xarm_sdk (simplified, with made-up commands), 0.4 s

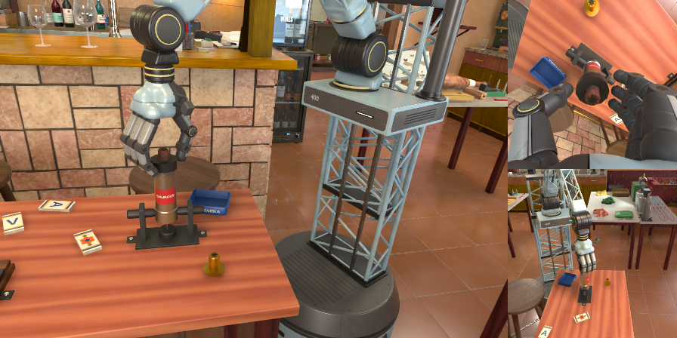R 756 52 220, 1 0 -100, 99 14 1, 69, tips 0 -47 176, 30 45 178, 0 45 178, -30 44 178. Camera 1057 771 570, -55 -71 -43, -80 59 6
arm.set_servo_cartesian([756.2, 52.2, 220.2, 179.6, 0.0, 98.2])
arm.set_gripper_position(384)
arm.move_thumb(0.0, -47.0, 175.8)
arm.move_index(30.3, 44.5, 177.8)
arm.move_middle(0.0, 45.1, 178.0)
arm.move_ring(-30.3, 43.9, 177.5)

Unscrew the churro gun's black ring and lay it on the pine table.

arm.set_servo_cartesian([756.2, 52.2, 219.9, 179.7, -0.2, 53.8])
arm.set_gripper_position(382)
arm.move_thumb(0.0, -47.7, 175.8)
arm.move_index(30.3, 44.1, 177.8)
arm.move_middle(0.0, 45.1, 177.9)
arm.move_ring(-30.3, 43.7, 177.6)
